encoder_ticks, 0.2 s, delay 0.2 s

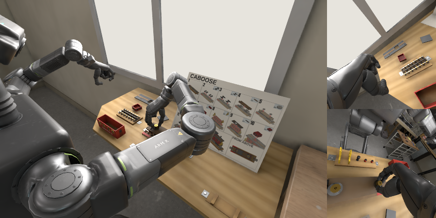R joints 86 14 -81 65 118 -97 -93, 464 -13 75, -1 1 -100, -83 55 1, 14, tips 15 32 125, 24 61 125, 7 61 126, -10 40 66, -22 39 60. L joints 78 73 -51 120 72 -86 43, 449 328 197, 0 0 -100, -100 0 0, 23, tips 17 -20 106, 17 -74 107, 6 -44 74, -10 -40 66, -21 -39 59. Torso joints 264. Base. Camera 26 -451 586, 62 55 -56, 65 -76 -3
3031,2204,1131,2785,3388,949,993,14,15,32,125,24,61,125,7,61,126,-10,40,66,-22,39,60,2936,2875,1466,3413,2865,1067,2536,23,17,-20,106,17,-74,107,6,-44,74,-10,-40,66,-21,-39,59,264,0,0,2048

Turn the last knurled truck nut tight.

3035,2189,1128,2768,3383,926,962,0,16,45,121,22,56,124,6,55,123,-10,40,64,-21,39,58,2936,2874,1466,3413,2865,1067,2536,24,16,-20,107,17,-74,107,6,-44,74,-10,-40,66,-21,-39,59,264,0,0,2048
